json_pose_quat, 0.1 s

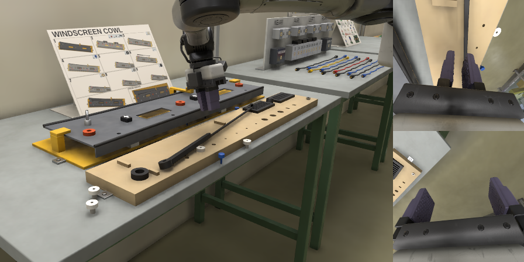R 566 -256 319, 0 0 -100, 0 -100 0, 94. L 293 485 73, -22 -12 -97, -88 -41 25, 17. Base. Camera -566 878 344, 87 -36 -34, -38 -93 2
{"right": {"position": [0.566, -0.256, 0.319], "rotation": [0.000, -1.000, 0.000, 0.000], "gripper": 0.094}, "left": {"position": [0.293, 0.485, 0.073], "rotation": [0.109, 0.836, -0.534, -0.062], "gripper": 0.017}, "base": [0.000, 0.000, 0.000]}

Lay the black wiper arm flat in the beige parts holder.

{"left": {"position": [0.274, 0.490, 0.069], "rotation": [0.129, 0.881, -0.451, -0.059]}}
